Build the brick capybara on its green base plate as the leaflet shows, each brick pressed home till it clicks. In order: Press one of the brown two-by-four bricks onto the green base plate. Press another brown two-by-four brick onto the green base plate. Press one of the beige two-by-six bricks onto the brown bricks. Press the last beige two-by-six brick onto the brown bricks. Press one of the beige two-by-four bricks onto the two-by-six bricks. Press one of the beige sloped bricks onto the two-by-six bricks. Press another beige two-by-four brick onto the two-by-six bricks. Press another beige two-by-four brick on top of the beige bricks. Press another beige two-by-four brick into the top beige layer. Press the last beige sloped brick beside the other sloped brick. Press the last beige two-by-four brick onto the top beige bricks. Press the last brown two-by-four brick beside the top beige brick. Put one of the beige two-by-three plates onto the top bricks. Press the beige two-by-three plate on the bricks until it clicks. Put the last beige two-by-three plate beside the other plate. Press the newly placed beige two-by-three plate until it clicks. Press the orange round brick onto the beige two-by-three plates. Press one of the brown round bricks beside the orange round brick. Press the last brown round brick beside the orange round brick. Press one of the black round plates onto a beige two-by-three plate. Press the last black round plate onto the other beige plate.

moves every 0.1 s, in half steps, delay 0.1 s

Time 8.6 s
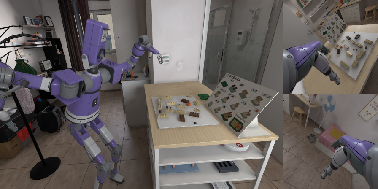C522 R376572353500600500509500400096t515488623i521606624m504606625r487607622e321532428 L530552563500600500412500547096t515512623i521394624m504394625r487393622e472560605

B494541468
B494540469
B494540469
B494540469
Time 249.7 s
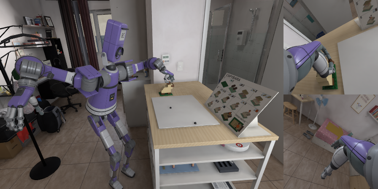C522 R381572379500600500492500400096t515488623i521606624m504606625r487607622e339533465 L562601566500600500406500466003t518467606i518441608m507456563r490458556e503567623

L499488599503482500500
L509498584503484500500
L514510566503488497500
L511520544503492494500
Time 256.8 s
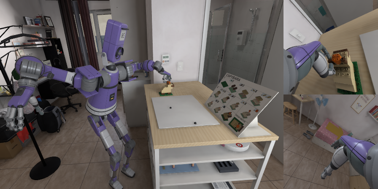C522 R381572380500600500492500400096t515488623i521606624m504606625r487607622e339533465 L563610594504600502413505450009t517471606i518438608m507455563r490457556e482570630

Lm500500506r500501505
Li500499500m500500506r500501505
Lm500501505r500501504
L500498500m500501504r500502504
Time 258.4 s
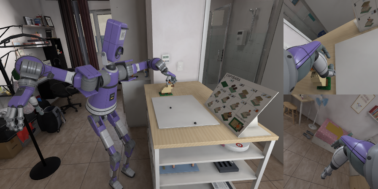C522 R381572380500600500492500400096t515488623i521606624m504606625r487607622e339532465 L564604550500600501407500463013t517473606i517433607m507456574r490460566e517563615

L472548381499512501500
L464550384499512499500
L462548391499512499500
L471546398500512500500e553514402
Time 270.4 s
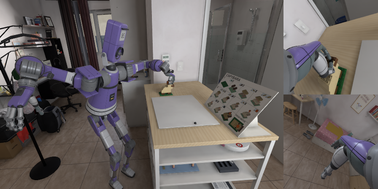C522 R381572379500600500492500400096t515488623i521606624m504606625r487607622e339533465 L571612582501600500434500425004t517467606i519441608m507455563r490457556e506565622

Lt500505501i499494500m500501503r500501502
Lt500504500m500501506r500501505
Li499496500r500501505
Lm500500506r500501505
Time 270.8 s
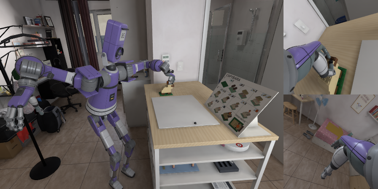C522 R381572379500600500492500400096t515488623i521606624m504606625r487607622e339533465 L571612582500600500434500425012t517472607i518435608m507456567r490458559e506565622

Lm499500505r500501505
Lm499500504r500501504
L501498499r500501503
L501488499m500500501r500501502
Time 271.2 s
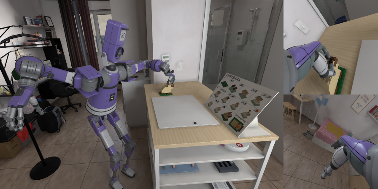C522 R381572379500600500492500400096t515488623i521606624m504606625r487607622e339533465 L572612582500600500434500425013t517473606i518433608m506456573r490459565e506565622

L500470500
L500454492500502500500
L504438469500508500500m500500501
L505444438501516501500
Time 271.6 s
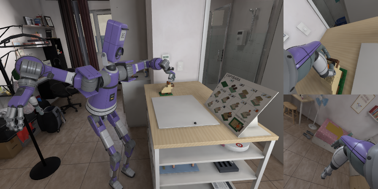C522 R381572380500600500492499400096t515488623i521606624m504606625r487607622e339533465 L572604581501600500433500426013t517473606i518433608m506457574r490460566e507565621

L510472401501524501500
L512504377500528500500
L512518369500530500500
L512520369500532500500
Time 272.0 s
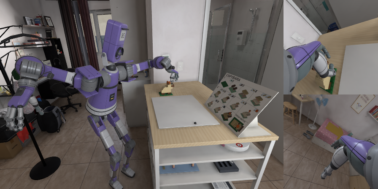C522 R381572379500600500492499400096t515488623i521606624m504606625r487607622e339533465 L574600559500600500421501439012t517473606i518433608m506457574r490460566e519563613

L511522373499530501500
L511526370499530501500e561496419
L512528372499532499500e554496414
L512526372499532499500e547500416
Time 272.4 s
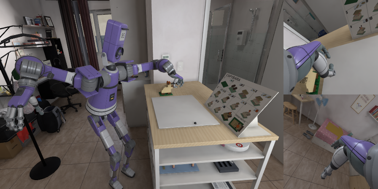C522 R381572380500600499492499400096t515488623i521606624m504606625r487607622e339533465 L576605531500600501409500459012t517473606i518433608m506457574r490460566e534563596

L511528373499530499500e542506410
L511528373499530499500e535508408
L512528375500532500500e528510409
L512528372497532500500e522510403
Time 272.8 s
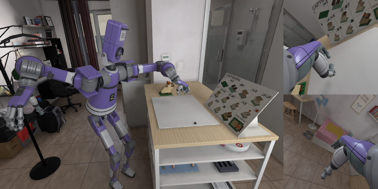C522 R381572379500600499492499400096t515488623i521606624m504606625r487607622e339533466 L578611503500600501402500481012t517473606i518433608m506457574r490460566e543564576

L512530372497530500500e515512402
L512528375499530499500e506512407
L512528375499532499500
L512528380499530499500
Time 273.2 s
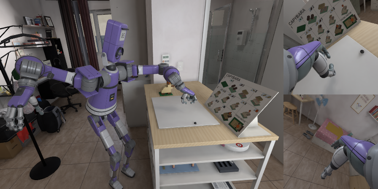C522 R381572379500600499492499400096t515488623i521606624m504606625r487607622e339533466 L580617475500600501400500504012t517473606i518433608m506457574r490460566e547566554

L512528386499528499500
L511524403499524499500
L509528427499518499500
L506530448499512499500
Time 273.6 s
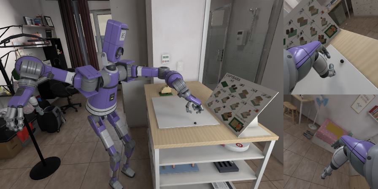C522 R381572379500600500492499400096t515488623i521606624m504606625r487607622e339533465 L582623452499600501403499523012t517473606i518433608m506457574r490460566e544570534

L507530472496508498500
L505524490e499506496
L503512500499500499500
hold
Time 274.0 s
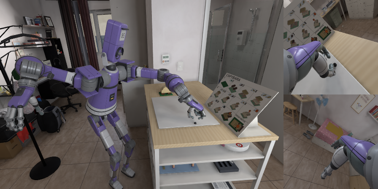C522 R381572379500600500492500400096t515488623i521606624m504606625r487607622e339533465 L583628447500600500404500528012t517473606i518433608m506457574r490460566e542573528

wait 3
L500500500
hold
hold
L500514500t500502500i500499500
L499528501
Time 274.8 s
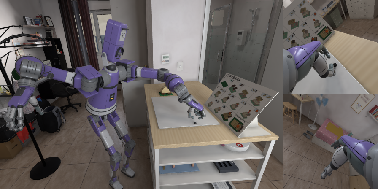C522 R381572379500600500492500400096t515488623i521606624m504606625r487607622e339533465 L583628447500600500404500527012t517473606i518433608m506457574r490460566e542572528

L499534501
L501530501
L500524500
L499516501
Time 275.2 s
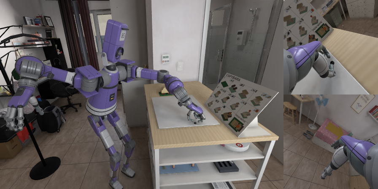C522 R381572379500600500492500400096t515488623i521606624m504606625r487607622e339533465 L583635447500600500404500528015t517475606i518432608m506457574r490460566e541576527

hold
hold
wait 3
Lt500495500i500505500
hold
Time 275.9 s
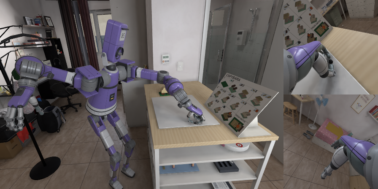C522 R381572379500600500492500400096t515488623i521606624m504606625r487607622e339533465 L583637447500600500404500527015t517475606i518432608m506457574r490460566e541577527

Li500505500
Lt500498500i500505500
Lt500498500i500505500
Li501505500
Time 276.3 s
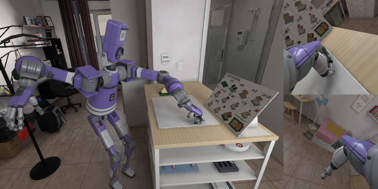C522 R381572379500600500492500400096t515488623i521606624m504606625r487607622e339533465 L583637447500600500404500527007t517470606i518438608m506457574r490460566e541577527

Lt501497500i501505500
Lt501497500i501505500
Lt500500499i500501499
Lt500498498i500503497m500500499r500500499
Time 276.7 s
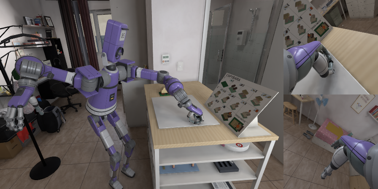C522 R381572380500600500492500400096t515488623i521606624m504606625r487607622e339533465 L583637447500600500404500527003t517468607i519442609m506457574r490460566e541577527

Lt501495497i501505496m500500497r500500497
Lt501494497i501506497
Lm500500497r500500497
Lt500495497m500500497r500500497
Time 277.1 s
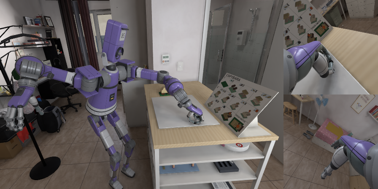C522 R381572380500600500492500400096t515488623i521606624m504606625r487607622e339533465 L582637447500600500404500527003t518467607i519442608m506457572r490460564e541577527

L501490499m500500497
L501472499m500500497r500500497
L498450513500502500500
L497432535500504500500i501507496m500500497r500499497
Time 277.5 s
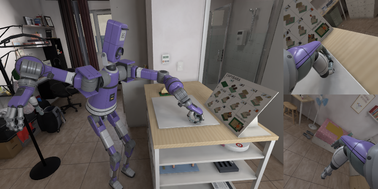C522 R381572379500600500492500400096t515488623i521606624m504606625r487607622e339533465 L583634447500600500404500528003t518467607i518442608m506456568r490460560e541576527

L495436568500506500500e524462579
L492456600501508501500m500500497r500499498
L491472623501510501500
L491476628501512501500m500499498r500499499
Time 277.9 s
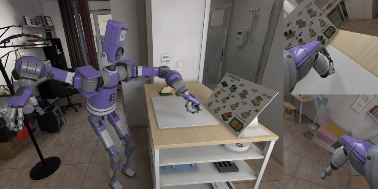C522 R381572379500600500492500400096t515488623i521606624m504606625r487607622e339533465 L581622461501600500405501532003t518467607i518442608m506456565r490459557e546569544

L491476628500512503500
L489476630500512503500e475484638
L489476627501512501500m500499499r499499499e464482629
L489476627501512501500
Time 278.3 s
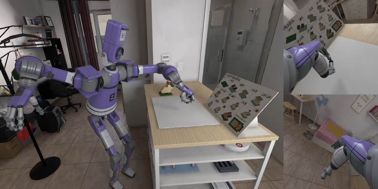C522 R381572379500600500492500400096t515488623i521606624m504606625r487607622e339533466 L580617488501600499408501540004t518467607i518442608m506455563r490458557e544567573

L489478627501510501500
L491476628501510501500
L491476626501512501500
L491476626501512501500
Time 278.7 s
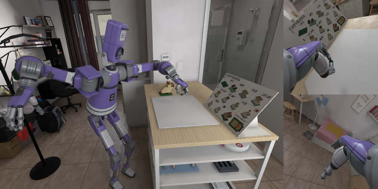C522 R381572380500600500492500400096t515488623i521606624m504606625r487607622e339533465 L577611516501600500412501547004t518467607i518442608m506455563r489457556e532565599

L488476628500512503500
L489476627499510501500
L491476628500510500500e406504563
L491478626501512501500e416512548
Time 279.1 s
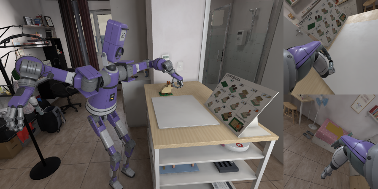C522 R381572379500600500492500400096t515488623i521606624m504606625r487607622e339533465 L575606543500600500416501554004t518467607i518442608m506455563r489457556e512564618

L489482624501512501500
L491482628500512500500
L490488621501510501500
L490490610501510501500e457512512
